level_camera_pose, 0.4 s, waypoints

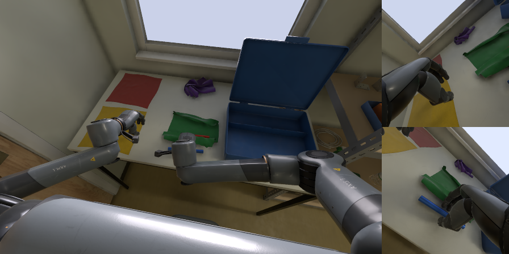R -28 651 319, 0 100 -1, 11 1 99, 27, tips 17 25 123, 26 69 124, 6 69 124, -15 69 121. L -225 584 391, 2 99 17, -17 17 -97, 34, tips 17 -22 123, 26 -72 125, 6 -72 125, -15 -72 121. Base. Head 10 56. Camera 1475, 0 83 56, 100 0 0
R493663330500600499511501599027t500500500i500500500m500500500r500500500 L444646348502599517483517403034t500500500i500500500m500500500r500500500 B500500500 E500500

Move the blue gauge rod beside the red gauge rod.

R493664330499600499512501599028t500499500i500501500 Lt500501500r500501500 B499500500 E498501
